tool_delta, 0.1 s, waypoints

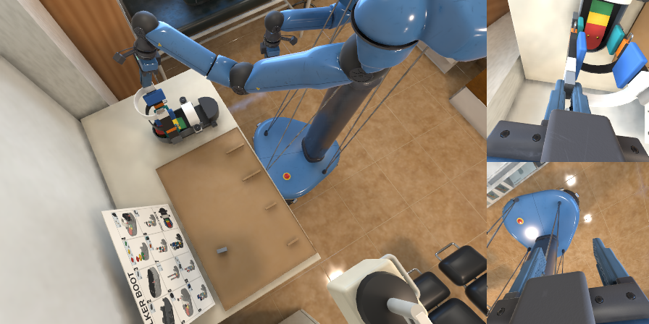R 107 1018 840, 0 100 0, -18 0 98, 72. L -355 824 605, -30 94 -16, 47 0 -88, 13. Base. Camera 1121, -1 94 34, 100 1 0

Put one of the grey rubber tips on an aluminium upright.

R501500500500500500500 L500500501500500500513 B500500500
